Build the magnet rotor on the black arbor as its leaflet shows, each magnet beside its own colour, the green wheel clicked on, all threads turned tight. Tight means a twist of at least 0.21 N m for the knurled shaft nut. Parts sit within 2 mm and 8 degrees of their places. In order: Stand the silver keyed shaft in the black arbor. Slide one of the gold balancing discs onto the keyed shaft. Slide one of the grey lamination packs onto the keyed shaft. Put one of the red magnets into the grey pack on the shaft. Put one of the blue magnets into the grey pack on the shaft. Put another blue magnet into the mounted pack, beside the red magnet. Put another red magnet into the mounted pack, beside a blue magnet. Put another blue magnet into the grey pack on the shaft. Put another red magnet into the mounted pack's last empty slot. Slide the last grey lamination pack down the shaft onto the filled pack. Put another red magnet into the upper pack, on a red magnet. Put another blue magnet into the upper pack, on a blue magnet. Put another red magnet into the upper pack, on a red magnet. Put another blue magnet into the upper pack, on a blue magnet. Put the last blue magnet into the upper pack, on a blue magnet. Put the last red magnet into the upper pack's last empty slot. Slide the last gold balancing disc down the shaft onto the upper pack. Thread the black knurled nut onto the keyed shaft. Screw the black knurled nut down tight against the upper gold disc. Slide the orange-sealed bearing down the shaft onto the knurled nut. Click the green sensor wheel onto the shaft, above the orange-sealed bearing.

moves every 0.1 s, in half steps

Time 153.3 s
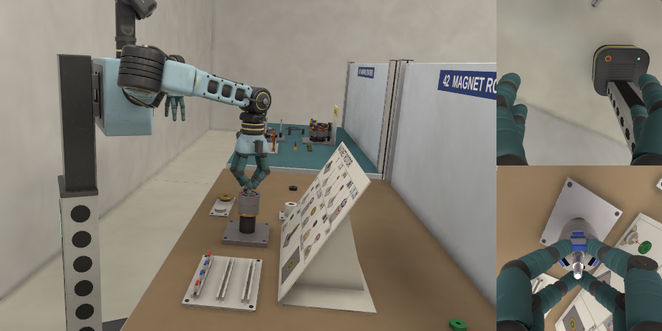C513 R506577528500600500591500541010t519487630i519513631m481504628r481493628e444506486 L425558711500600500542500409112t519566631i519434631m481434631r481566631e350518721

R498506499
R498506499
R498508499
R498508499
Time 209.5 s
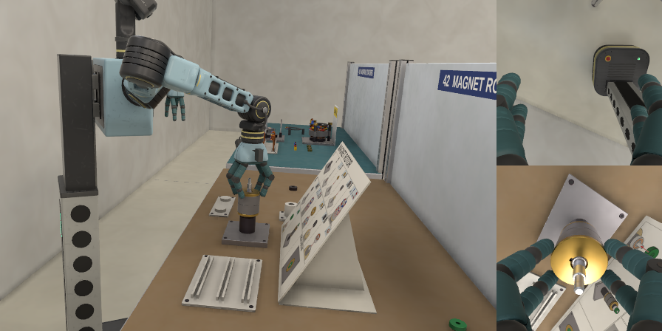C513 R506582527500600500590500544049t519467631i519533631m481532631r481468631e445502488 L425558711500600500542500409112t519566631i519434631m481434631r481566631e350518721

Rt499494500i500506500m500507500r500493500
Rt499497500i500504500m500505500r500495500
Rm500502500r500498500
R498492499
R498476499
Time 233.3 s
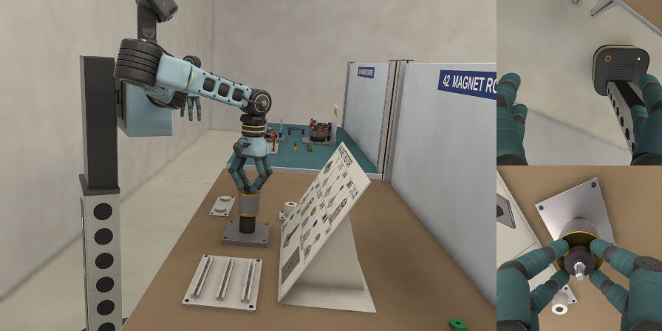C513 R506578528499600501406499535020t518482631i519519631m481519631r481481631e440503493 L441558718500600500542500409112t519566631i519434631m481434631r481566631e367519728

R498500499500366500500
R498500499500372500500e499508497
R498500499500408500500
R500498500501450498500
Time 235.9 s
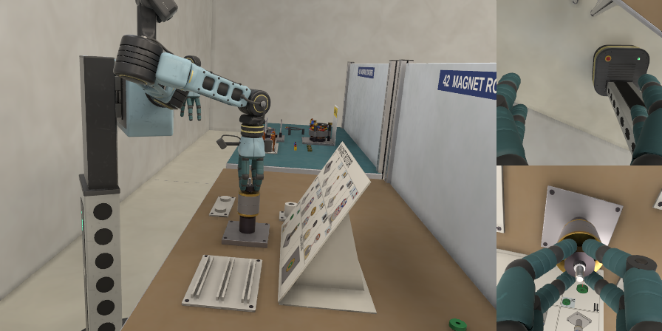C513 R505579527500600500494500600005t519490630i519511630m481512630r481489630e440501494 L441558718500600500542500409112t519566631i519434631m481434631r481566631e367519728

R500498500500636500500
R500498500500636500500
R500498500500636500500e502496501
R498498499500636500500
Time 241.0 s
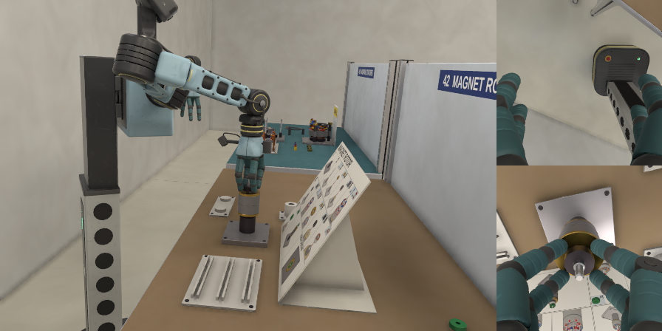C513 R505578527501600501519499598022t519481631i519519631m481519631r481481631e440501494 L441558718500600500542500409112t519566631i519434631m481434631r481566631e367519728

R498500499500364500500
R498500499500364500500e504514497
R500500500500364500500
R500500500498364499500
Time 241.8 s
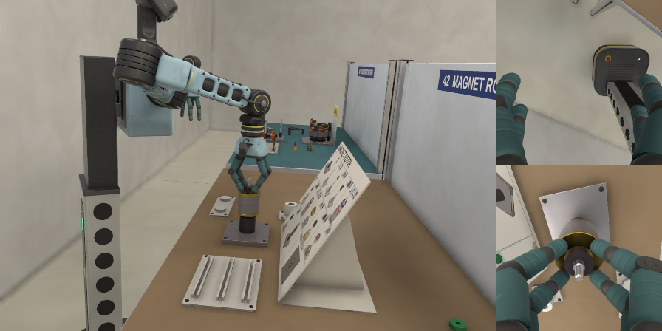C513 R505578527500600500402499517022t519481631i519519631m481519631r481481631e440503493 L441558718500600500542500409112t519566631i519434631m481434631r481566631e367519728

R500498500500372500500
R500500500500408500500
R500500500500450500500
R498500499
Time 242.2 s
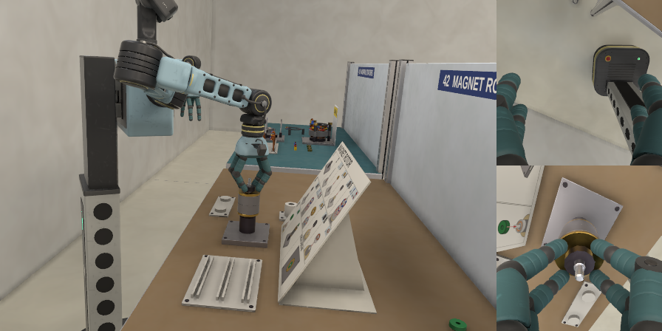C513 R505578528499600500405499468022t519481631i519519631m481519631r481481631e441504493 L441558718500600500542500409112t519566631i519434631m481434631r481566631e367519728

hold
hold
hold
R498500499500502500500t500505500i500496500m500496500r500505500
R498500499500504500500
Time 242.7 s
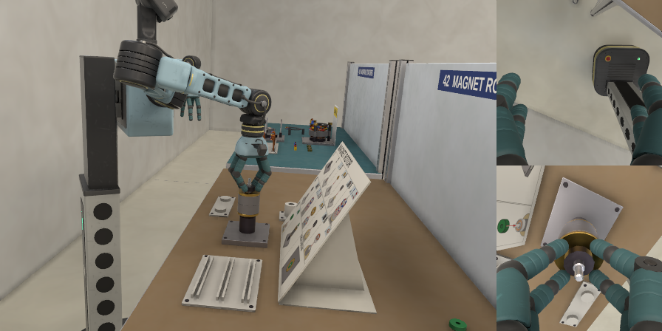C513 R505579527499600500405499468018t519483631i519518631m481517631r481483631e440504493 L441558718500600500542500409112t519566631i519434631m481434631r481566631e367519728

R498500499500510500500t500505500r500505500
R500498500500516500500t500505500i500496500m500496500r500505500
R500498500500534500500t500505500i500496500m500496500r500499500
R498498499500556500500t499500500r500499500e500504500
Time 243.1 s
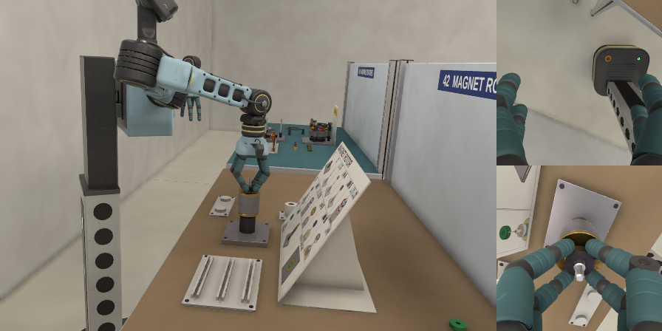C513 R506578527499600500402499480009t519488631i519514631m481514631r481486631e440503493 L441558718500600500542500409112t519566631i519434631m481434631r481566631e367519728

R498500499500586500500t500501499i500501500m500499500r500502499
R498500499500610500500t500504498i500496498m500495498r500509497
R498500499500626500500t500509497i500492497m500490496r500513496
R498500499500632500500t500509496i500488495m500487494r500513495e499494502
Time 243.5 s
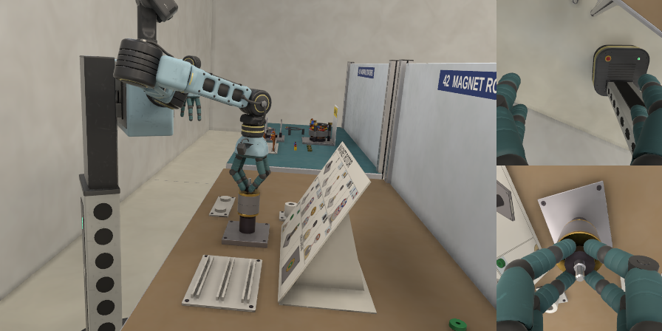C513 R506579527500600501409499542006t519490630i519512630m481513631r481489630e440503493 L441558718500600500542500409112t519566631i519434631m481434631r481566631e367519728

R498500499500636500500t500508497
R497498501500636500500m500488495r500511495
R497498501500636500500i500490496e499496502
R498498499500636500500
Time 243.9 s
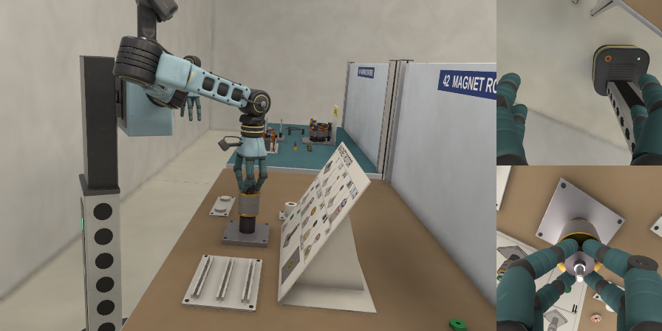C513 R505579527500600501466500594004t519491630i519511630m481512630r481489630e440502494 L441558718500600500542500409112t519566631i519434631m481434631r481566631e367519728

R498498499500636500500
R500498500500636500500
R500498500500636500500e502494501
R500498500500636500500
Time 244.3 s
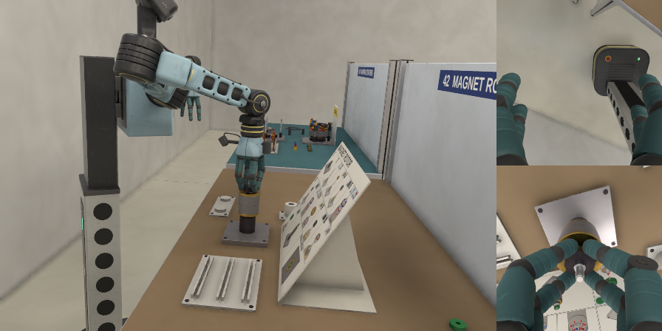C513 R505579527500600500543500590004t519491630i519511630m481512630r481489630e440500494 L441558718500600500542500409112t519566631i519434631m481434631r481566631e367519728

R498498499500636500500
R498498499500636500500e501492503
R498498499500636500500
R500498500500636500500
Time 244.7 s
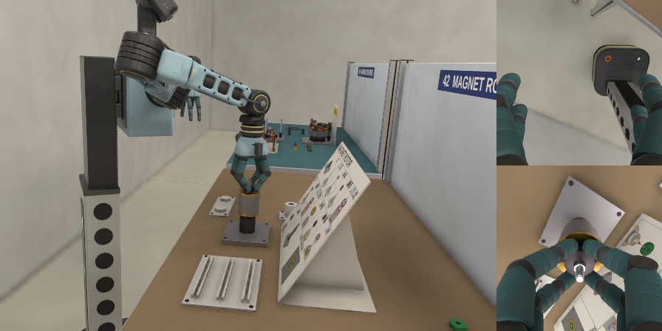C513 R505579527500600500594500533004t519491630i519511630m481512630r481489630e441499494 L441558718500600500542500409112t519566631i519434631m481434631r481566631e367519728

R500498500500636500500e500494500
R498500499500636500500
R498500499500636500500
R498498499498636499500e502494501
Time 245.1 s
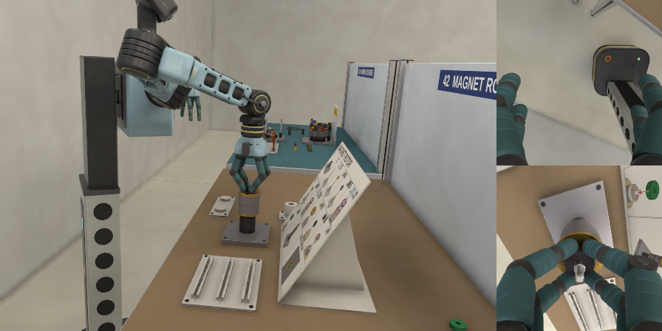C513 R505579528500600500590500456004t519491630i519511630m481512630r481489630e442498495 L441558718500600500542500409112t519566631i519434631m481434631r481566631e367519728

R498498499498634499500
R498498499498634499500
R498498499500636500500
R499498497501636498500e500492504
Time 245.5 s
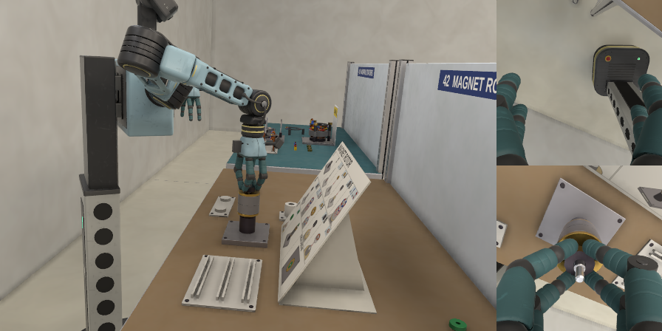C513 R505579528499600499533500405003t519491630i519511630m481512630r481489630e442497495 L441558718500600500542500409112t519566631i519434631m481434631r481566631e367519728

R499498497501636498500
R498498499500636500500
R498500499500636500500e503490504
R498500499500628500500
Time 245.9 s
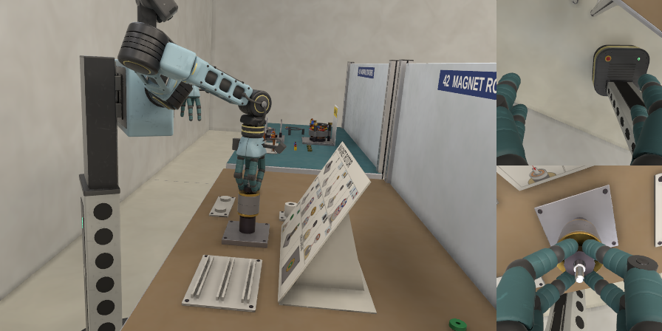C513 R505579527499600500456500410003t519491630i519511630m481512630r481489630e443495496 L441558718500600500542500409112t519566631i519434631m481434631r481566631e367519728

R498498499500592500500
hold
R498498499500518500500
Rt499503499i500495498m500493498r500507497
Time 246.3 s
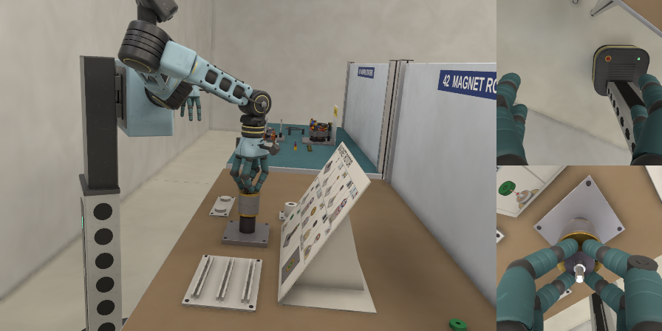C513 R506579527499600500431500428003t519491630i519511630m481512630r481489630e443494496 L441558718500600500542500409112t519566631i519434631m481434631r481566631e367519728

hold
hold
R498498499500498500500t499503498i500495498m500494497r500506497
R498498499500496500500t499498500i500500499m500499499r500501499
R498498499500490500500t499493501i500505501m500504500r500495500
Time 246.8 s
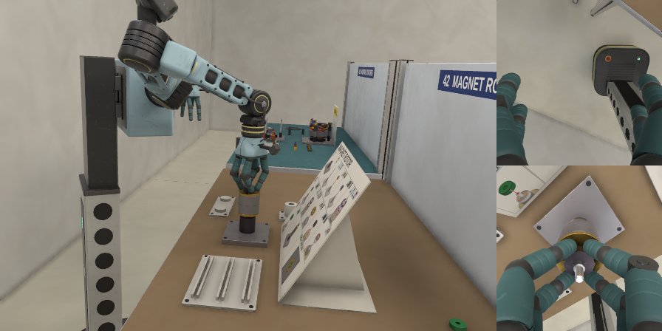C513 R505579527499600500432500427006t519489630i519512630m481513630r481488630e443494496 L441558718500600500542500409112t519566631i519434631m481434631r481566631e367519728

R498498499500484500500t500491501i500507501m500506501r500493501
R498498499500466500500t500492501i500507502m500506501r500493501
R500500500500444500500i500505501e500510496
R500500500500414500500t500499500i500502500m500502500r500498500
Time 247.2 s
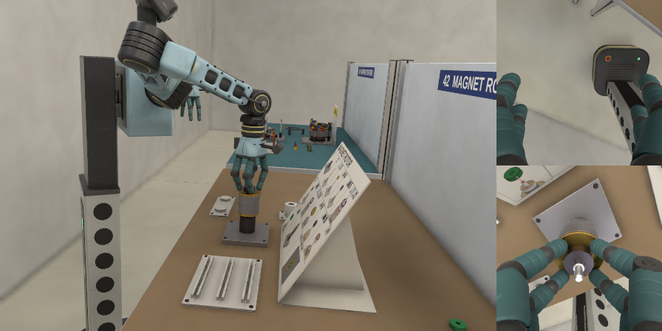C513 R505579527499600500450500414022t519481631i519519631m481518631r481481631e443494496 L441558718500600500542500409112t519566631i519434631m481434631r481566631e367519728

R500500500500390500500
R498498499500374500500r500501500
R498498499500368500500e496514495
R498498499500366500500
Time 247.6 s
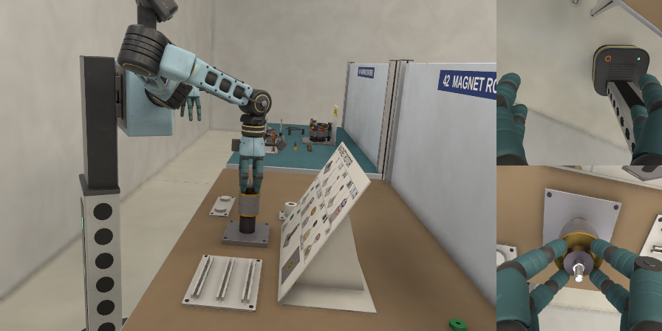C513 R506579527499600499519500402022t519481631i519519631m481519631r481481631e442496495 L441558718500600500542500409112t519566631i519434631m481434631r481566631e367519728

R498500499500364500500
R498500499500364500500
R497500501500364500500
R497500501500364500500e495510497
